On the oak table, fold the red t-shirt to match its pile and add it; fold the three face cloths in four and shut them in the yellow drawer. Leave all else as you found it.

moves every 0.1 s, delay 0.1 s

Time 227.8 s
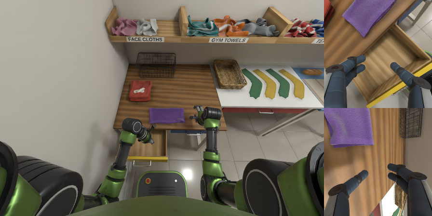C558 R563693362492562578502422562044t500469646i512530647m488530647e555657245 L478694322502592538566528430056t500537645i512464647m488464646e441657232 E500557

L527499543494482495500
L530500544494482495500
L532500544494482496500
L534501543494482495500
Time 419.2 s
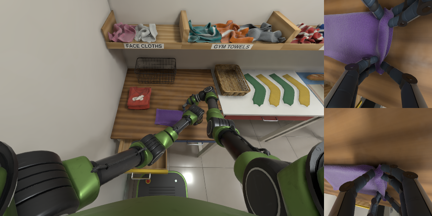C558 R546713377471594482595527485010t500486647i512514646m488512647e564633305 L544713351465592519593536498005t500513646i512492649m488490648e485637282 E500557

R498499498i500497501 L497500498500500499500t500472484i500526485m500527486
R497495498500500499500i500496501 L497495498500501497500t500470482i500527484m500528485
R496489498500499497500i500495500 L496489498500501495500t500472483
R495483498501499495500i500494500 L495484498501502494500
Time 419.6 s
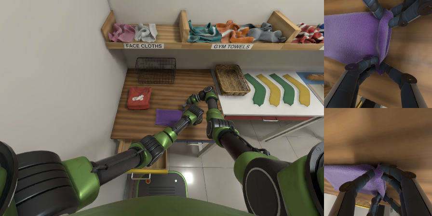C558 R546712376471594482595526485010t500486647i512513647m488512647e564634304 L543712350467592520594534498000t500510644i512493647m488493647e484638281 E500557

R493479499502499495500i500493499 L493480498501502493500t500475486i500524487m500524487
R492478498502500494500i500492499 L492479498502503493500t500480490i500520490m500519490
R490479499502500495500i500492499 L490479499502502493500t500486494i500515493m500515493
R490481500501500495500i500492499m500498499 L489482500502502493500t500488495i500513494m500513494
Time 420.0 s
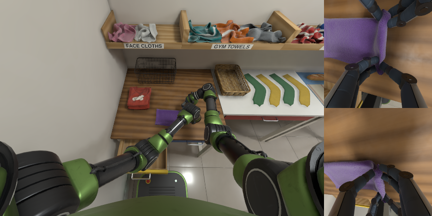C558 R544705376478596484597520487008t500486647i512510648m488512647e562638299 L541705350475594522596526496000t500510644i512494647m488493647e478643277 E500557

R491486500501499496500i500496498 L490486500501502494500
R492489500501499497500t500515494i500487494m500489496 L492489500
Rt500526486i500479488m500480491 L494494499500501498500
R497497499500500499500t500533479i500472484m500474486
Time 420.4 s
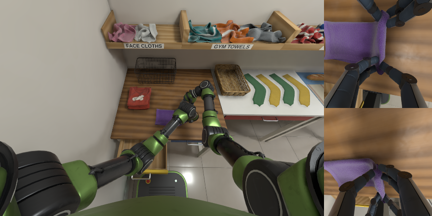C557 R547696381482597485598516487006t500487646i512508648m488511647e564635301 L544696355482595524598520493000t500511644i512493648m488493647e477642280 E500557

Rm500475487
Rt500530481
Rt500529482
R499498499 L499498499
R496495499501500499500 L496495499501500498500
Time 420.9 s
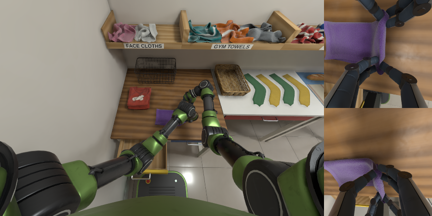C558 R541700376483597484598515488003t500489645i512508647m488510646e559640297 L538701350482596524598520494000t500511644i512493648m488493647e472646274 E500557

R492492500501500497500 L492492499501501496500
R486488500501500495500 L485488499501502494500
R480484500502499494500 L480484501502503492500
R475482500502499493500 L474483501502503490500
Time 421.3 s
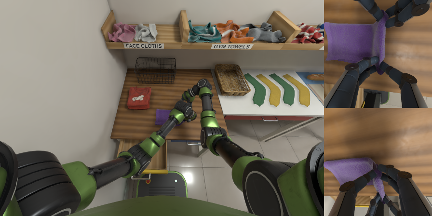C558 R538697376487598485599512488003t500489645i512508647m488510646e557641296 L535698351488596525599515493000t500511644i512493648m488493647e469648273 E500557

R471482500502499492500 L471483501502503489500
R469484501502499492500 L468484501502503489500
R467487501503499492500 L467486502502503489500
R466490501503499492500 L465490502502504490500
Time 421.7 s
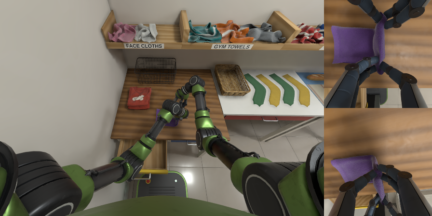C557 R534687381496599488599502488002t500490644i512508647m488510647e557637299 L531687356502596528599502488000t500511644i512493648m488493647e465647273 E500557

R465494501503499492500 L465494502502504489500
R465497501502499492500 L464497501502503489500
R464500501502500492500 L464500502502503489500
R465503501502500491500 L464504502503503489500
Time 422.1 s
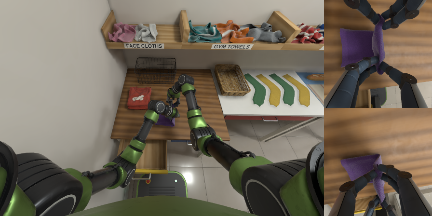C557 R522685382506599491599493489002t500490644i512508648m488510647e550636300 L519685357516594529598489483000t500511644i512493648m488493647e457650268 E500557

R466507501503499491500 L465508502503504489500
R468512501503499491500 L467513501503504488500
R470517500503499491500 L469517501502504487500
R473521500503499491500 L473522501502504487500
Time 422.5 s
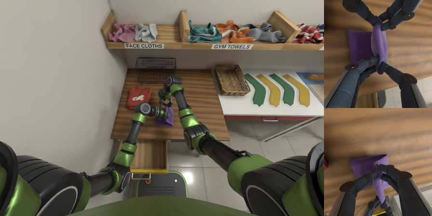C557 R511689383517598494598482489002t500490644i512508648m488510647e543634301 L507689358530590531594476478000t500511644i512493648m488493647e451652262 E500557

R476524500504499491500t500528483 L476524501503504487500
R482526500504499491500 L482526500503503488500
R488526499503499491500 L487525500503503489500
R493521499502499493500 L493522499502503491500
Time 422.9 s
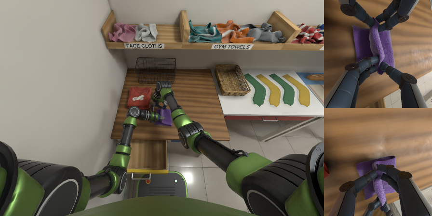C557 R503697383529596497595471490002t500491644i512509648m488511647e536632302 L500697359546583532588462473000t500511644i512493648m488493647e449652260 E500557

R497516499502499495500 L496516499502502493500
R499510499 L499510499501501496500
hold
Rt500527484
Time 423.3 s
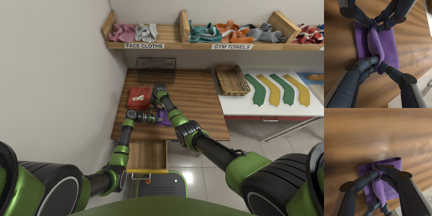C557 R502703383534594499593466490002t500491643i512509648m488510647e533630303 L498703359553578532584455470000t500511644i512493648m488493647e448652261 E500557

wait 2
R503497500 L502498499
R505495500 L503496499
R507494499 L505494498
R508493499 L506494498
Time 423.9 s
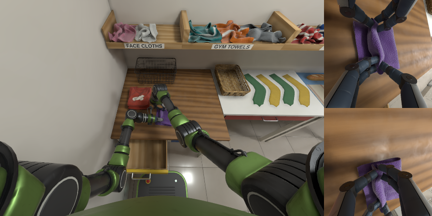C557 R503702384534594499593466490002t500491643i512509648m488510647e534630303 L499702359553578532584455470000t500511644i512493648m488493647e448652261 E500557

R508494499 L506495498
R508496499 L505496498
R506499499 L503498498
R504501499 L502501498
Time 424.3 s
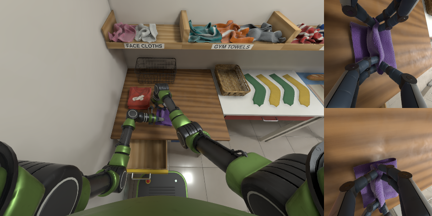C557 R505701383534594499593466490002t500491643i512509648m488510647e535631302 L501701359553579532584455471000t500511644i512493648m488493647e448652261 E500557

R502504500 L501505498
R501507499 L500508498t500486494i500515493m500514494
R501508499 L499508499t500487495i500514494m500513494
R501507499 L499507499t500485493i500516492m500515493
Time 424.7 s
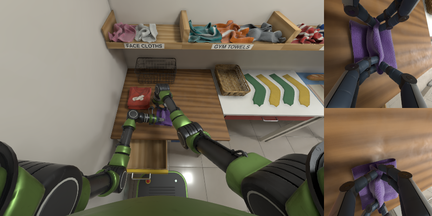C557 R506702383534594499593466490002t500491643i512509648m488510647e535632302 L501702359553579532584455471000t500511644i512493648m488493647e448652261 E500557

Li500515492m500514493
R501502500 Lt500486494
Lt500483492i500517491m500516492
Lt500480490i500519490m500518491
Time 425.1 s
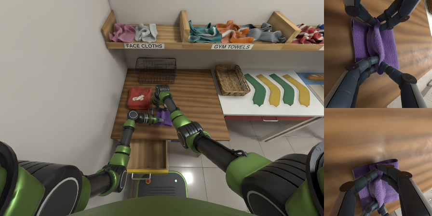C557 R506704384534594499593466490002t500491643i512509648m488510647e535631303 L501704359553578532584455471000t500510644i512494648m488494647e448652261 E500557

Lt500478488i500521488m500520489
Lt500475486i500524487m500523488
Lt500473484i500526485m500525486
R501500499 Lt500474484i500525485m500524486
R501499499t500518490i500481489m500483491 L501499498t500482490i500516490m500515491
Rt500501498i500498496m500498497 L501498498t500499498i500499497m500498497
R500498499t500488502i500510499m500509500 L500497498t500511502i500486499m500486500
R499497499t500486503i500512499m500510500 L498497499t500514502i500485499m500485500
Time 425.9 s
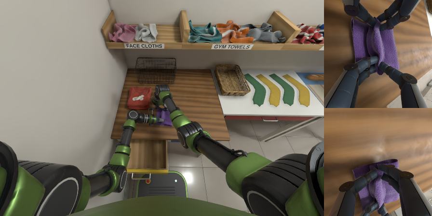C557 R506704384534594499593466490005t500490643i512511647m488513647e535631303 L501704359553578532584455471001t500510643i512491647m488492646e448652261 E500557

R498497499t500486503i500511499m500510500 L497497499t500514503i500485500m500485501
R497497499m500505500 L497497500t500508501i500493500m500493500
Rt500498500i500502500 L498497499t500502500i500498500m500498500
R499498498i500499500 Lt500498499
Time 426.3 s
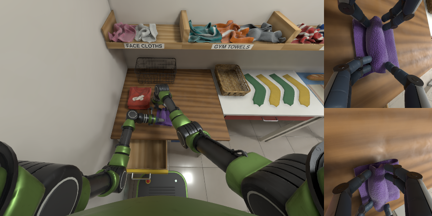C557 R505703384534594499593466490030t500475646i512522646m488522647e535631303 L500703358553578532584455470029t500524646i512478646m488478646e448652261 E500557

Rt500504499m500498500 Lt500494498i500503499m500504499
Rt500508498i500496499m500495499 Lt500490497i500506498m500507498
Rt500511497i500494498m500492498 Lt500488497i500508498m500509498
Rt500508497m500494498 Lt500492498
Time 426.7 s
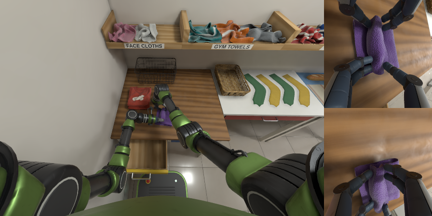C557 R505703383534594499593466490022t500481645i512520646m488519646e535631303 L500703358553578532584455470019t500517643i512481645m488482645e448652260 E500557

Rt500503499i500497499m500497499 Lt500497500i500503500m500503500
Rt500499501i500499501 Lt500500501i500501501
Rt500498502i500501501m500501501 Lt500502501i500499501m500500501
R501499499t500497501 Lt500502501i500499501m500499501
Lt500502501
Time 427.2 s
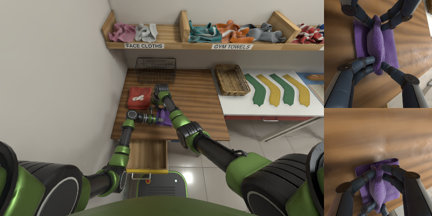C557 R505703383534594499593466490016t500484644i512517646m488516645e535631303 L500703358553578532584455470012t500514643i512485645m488485645e448652260 E500557

Rt500499501 Lt500502501i500499501
Ri500501501
Rt500500501m500501501
Lm500499500
Ri500499500
Rt500499500i500501500 L500499500t500502501i500498501m500498501
R501497499t500493500i500505500m500506500 L500497500t500508501i500493501m500493501
R501495499t500488500i500511500m500511500 L500495499t500514501i500488500m500487500
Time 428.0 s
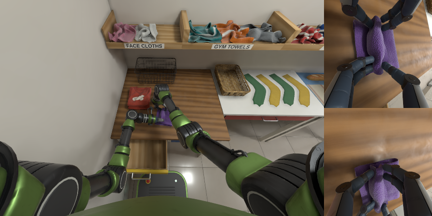C557 R505703383534594499593466490019t500482645i512519647m488518647e535631303 L499703359553578532584455470017t500517645i512483647m488483646e448652260 E500557

R501492499t500487500i500511500m500513500 L500493499t500514500i500487500m500486500
R500491499 L501491499m500490500
R500489499 L500489499
R500489499i500502500 L500489499t500502500
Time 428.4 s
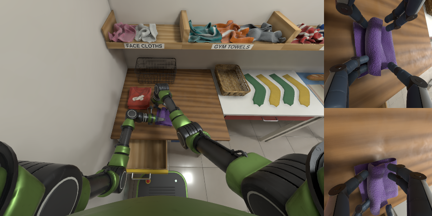C557 R505700383534594499593466490044t500469645i512530647m488530647e535632302 L499700359553578532584455471044t500531645i512470647m488470647e448652260 E500557

R500488499 L500489499
R499488499 L500489499
R499488499 L499488499
R499489499 L499488499
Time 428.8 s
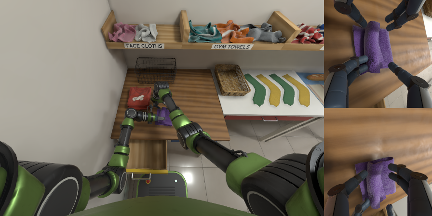C557 R505696383534594499593466490046t500468645i512531647m488531647e535632302 L499696358553578532584455470046t500532645i512469647m488469647e448652260 E500557

R499489499 L498489499
R499491499 L499491500
R499493500 L499493500
R499495500 L500495499
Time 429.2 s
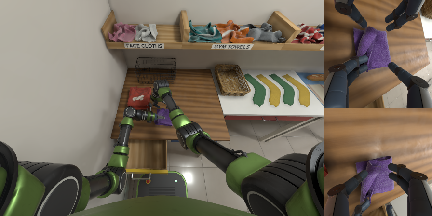C557 R504693383534594499593466490046t500468645i512531647m488531647e535632302 L499693359553578532584455471046t500532645i512469647m488469647e448652259 E500557

L500497499
R500498499
hold
hold
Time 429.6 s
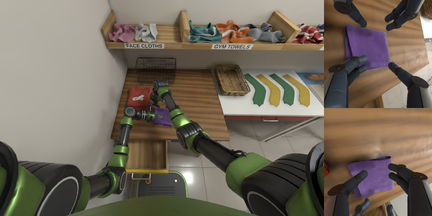C557 R504692384534594499593466490046t500468645i512531647m488531647e535631302 L498692358553578532584455470046t500532645i512469647m488469647e448652259 E500557

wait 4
R501499499 Lt500501500i500499500m500499500
R506495499501499502500 L500498499t500509500i500491500m500491500
R511491500502499504500 L500497499t500518500i500483500m500482500
R519486501503498506500 L501495499t500521500i500479500m500479500
R525482501504498508500 L501493499t500515500
